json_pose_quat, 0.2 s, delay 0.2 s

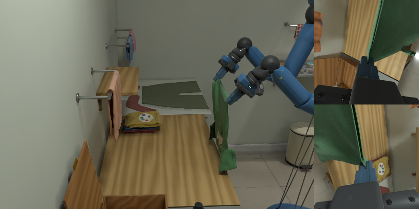R 591 -148 389, 63 17 -76, 77 -1 64, 3. L 598 151 387, 62 -18 -76, -77 1 -63, 3. Base. Camera 964 1423 901, -4 -92 -38, -100 4 -1
{"right": {"position": [0.591, -0.148, 0.389], "rotation": [0.184, 0.644, 0.681, 0.297], "gripper": 0.003}, "left": {"position": [0.598, 0.151, 0.387], "rotation": [0.176, -0.639, 0.687, -0.297], "gripper": 0.003}, "base": [0.000, 0.000, 0.000]}

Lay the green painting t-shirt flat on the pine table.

{"right": {"position": [0.638, -0.149, 0.358], "rotation": [0.178, 0.648, 0.682, 0.289], "gripper": 0.002}, "left": {"position": [0.644, 0.151, 0.355], "rotation": [0.173, -0.641, 0.690, -0.290], "gripper": 0.000}}
